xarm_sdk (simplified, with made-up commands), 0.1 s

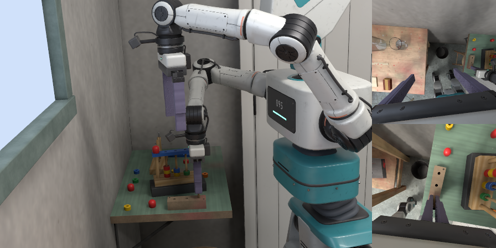R 354 -209 65, 0 0 -100, -17 -99 0, 7. L 474 121 415, 0 0 -100, 0 -100 0, 128. Base. Camera 674 1291 750, -18 -94 -28, -98 21 -6
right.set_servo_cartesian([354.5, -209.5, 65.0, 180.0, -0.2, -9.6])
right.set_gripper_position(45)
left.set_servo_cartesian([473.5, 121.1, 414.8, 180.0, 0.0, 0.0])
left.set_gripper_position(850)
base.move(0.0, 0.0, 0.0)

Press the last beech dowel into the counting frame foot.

right.set_servo_cartesian([354.4, -209.5, 67.5, 180.0, -0.2, -9.6])
right.set_gripper_position(0)
base.move(-0.1, 0.0, 0.0)
